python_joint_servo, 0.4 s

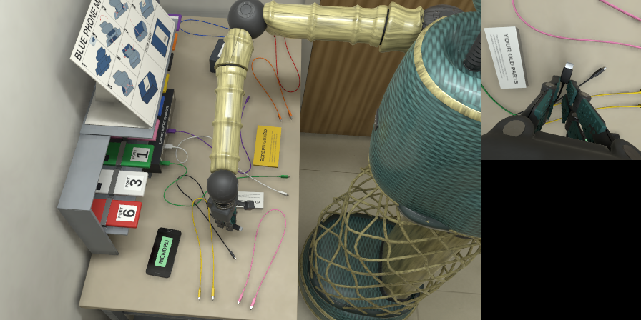R joints 88 4 67 99 86 68 107, 571 221 67, -2 0 -100, 19 98 0, 15. Torso joints 814. Base. Camera 417 798 1396, 10 -52 -85, -98 -19 0
arm.servo_j([1.540, 0.069, 1.176, 1.729, 1.494, 1.182, 1.866])
arm.gripper.move(0.015)
torso.move(0.814)
base.move(0.000, 0.000, 0.000)

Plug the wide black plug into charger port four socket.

arm.servo_j([1.565, 0.118, 1.149, 1.726, 1.515, 1.163, 1.267])
arm.gripper.move(0.008)
base.move(0.000, 0.000, 0.001)
